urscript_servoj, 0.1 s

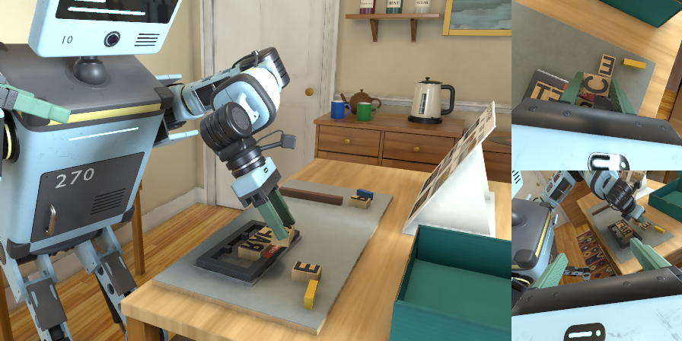R joints 94 56 -16 107 -47 88 -22, 415 -236 330, -1 91 -41, 100 -3 -9, 110. L joints 144 14 -113 90 -99 79 100, 617 84 98, 48 23 -85, 41 -91 -2, 47. Torso joints 357. Base. Camera 1055 -506 426, -62 72 -29, 76 66 1
servoj([1.6460, 0.9848, -0.2797, 1.8742, -0.8137, 1.5396, -0.3816]) # right
rq_move(0) # right
servoj([2.5061, 0.2372, -1.9705, 1.5677, -1.7364, 1.3760, 1.7494]) # left
rq_move(147) # left
set_torso([0.357])
set_base([0.000, 0.000, 0.0000])

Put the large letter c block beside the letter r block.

servoj([1.6421, 0.9857, -0.2788, 1.8752, -0.8138, 1.5384, -0.3833]) # right
servoj([2.4935, 0.1256, -1.9742, 1.4582, -1.6588, 1.5167, 1.9871]) # left
rq_move(172) # left
